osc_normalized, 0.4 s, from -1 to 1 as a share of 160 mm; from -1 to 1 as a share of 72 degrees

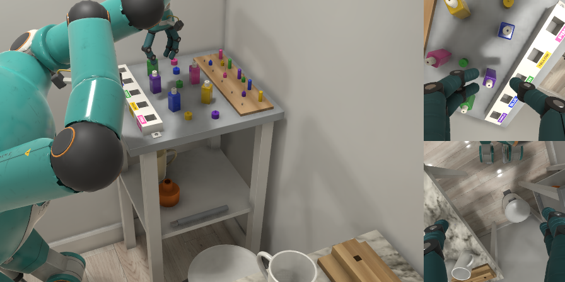R 299 -55 241, 0 0 -100, 0 100 0, 126, tips 0 -75 146, 12 74 147, -12 74 147. L 366 457 141, 0 -1 -100, -67 -74 1, 42, tips 0 30 145, 12 -29 146, -12 -29 146. Base. Camera 504 -875 847, 1 80 -60, 100 0 2

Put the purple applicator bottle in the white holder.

[0.000, 0.000, 0.000, 0.000, 0.000, 0.000, -1.00, 0.000, 0.000, 0.000, 0.000, 0.000, 0.000, 0.000, 0.000, 0.000, -0.091, 0.145, -0.226, -0.001, -0.004, -0.216, 0.33, 0.000, 0.000, 0.000, 0.000, 0.000, 0.000, 0.000, 0.000, 0.000, 0.000, 0.000, 0.000]
